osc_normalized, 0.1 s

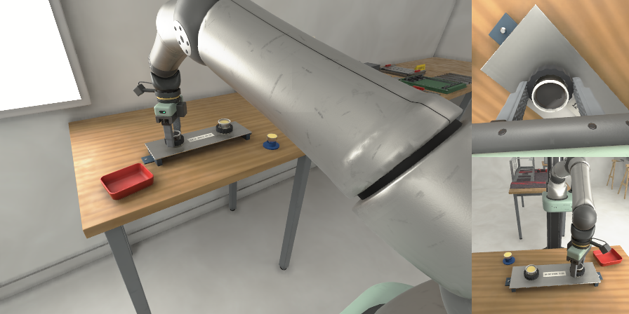R 744 0 52, 0 0 -100, 78 -63 0, 57. Base. Camera 85 203 401, 71 -47 -53, -54 -84 2

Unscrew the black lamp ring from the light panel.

[0.000, 0.001, 0.002, 0.000, 0.000, 0.328, 0.14, 0.000, 0.000, 0.000]
